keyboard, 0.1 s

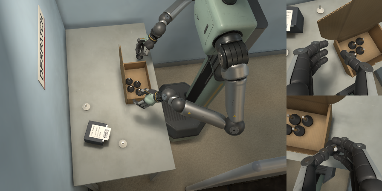R 75 1392 953, -44 88 -16, -41 -4 91, 6, tips 0 -10 144, 23 4 144, 0 13 147, -23 3 144. L 65 1339 596, -63 74 25, 30 -6 95, 30, tips 0 24 145, 23 -23 147, 0 -23 147, -23 -23 146. Base. Camera 2304, 6 91 42, 100 -7 0

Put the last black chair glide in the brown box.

R> a1 r4 s12 e1 x6 L> a7 r1 s11 k1 e4 j1
